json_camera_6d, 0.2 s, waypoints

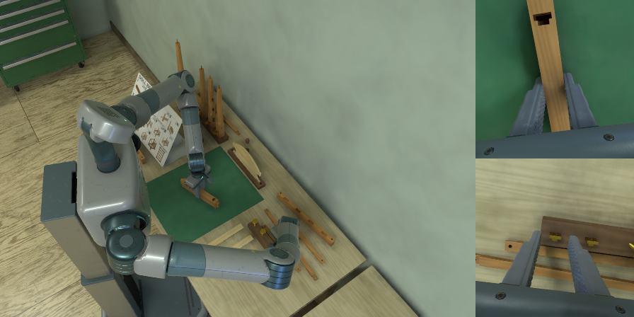R 184 410 1713, -2 60 80, -56 -67 49, 40. L -182 167 1946, -1 61 79, -59 64 -50, 26. Base. Camera 2448, 2 -60 -80
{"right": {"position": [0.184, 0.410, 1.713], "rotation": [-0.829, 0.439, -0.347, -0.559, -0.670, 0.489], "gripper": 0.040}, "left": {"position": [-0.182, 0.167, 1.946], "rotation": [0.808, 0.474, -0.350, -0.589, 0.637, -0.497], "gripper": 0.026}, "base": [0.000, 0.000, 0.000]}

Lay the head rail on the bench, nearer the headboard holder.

{"right": {"position": [0.184, 0.415, 1.722], "rotation": [-0.829, 0.438, -0.347, -0.559, -0.670, 0.489], "gripper": 0.040}, "left": {"position": [-0.182, 0.165, 1.943], "rotation": [0.808, 0.474, -0.350, -0.589, 0.637, -0.497], "gripper": 0.042}, "base": [0.000, 0.000, 0.000]}
